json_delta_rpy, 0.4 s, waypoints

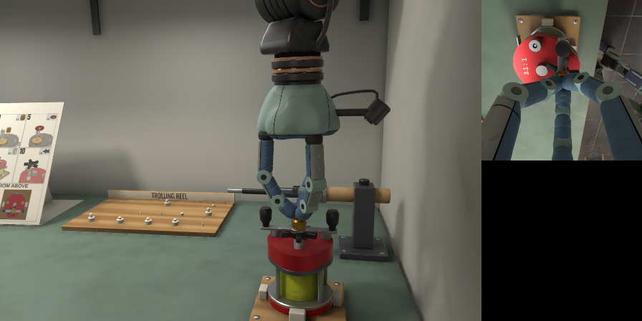R 416 -210 153, 1 -1 -100, -98 22 -1, 0, tips 0 -6 146, 8 4 146, -6 5 146. Base. Camera -31 -373 309, 86 47 -20, 47 -88 -3

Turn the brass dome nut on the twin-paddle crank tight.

{"arm": {"position": {"x": -0.2, "y": 0.1, "z": 1.0}, "rotation": {"roll": 0.1, "pitch": 0.1, "yaw": 36.3}, "grip": 0.14, "thumb": {"thumb_x": 0.0, "thumb_y": -11.4, "thumb_z": 1.1}, "index": {"index_x": 8.1, "index_y": 5.1, "index_z": 1.0}, "middle": {"middle_x": -9.3, "middle_y": 4.0, "middle_z": 1.0}}}
